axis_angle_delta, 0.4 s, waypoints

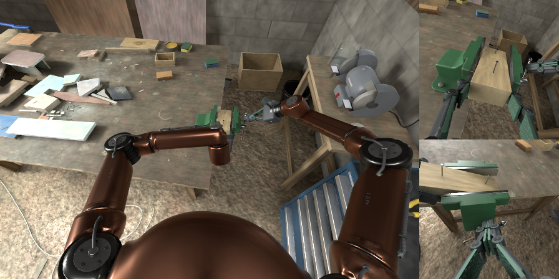R 772 -101 107, 24 65 -72, 95 -1 31, 0. L 661 20 119, 80 1 -60, 0 -100 0, 70. Camera 139 10 860, 53 8 -84, 14 -99 0

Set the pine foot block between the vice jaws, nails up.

right position: 0.0 0.0 0.0; gripper: 0.0
left position: 0.8 0.1 -2.7; rotation: 0.06 1.00 -0.03 0.6; gripper: 6.0
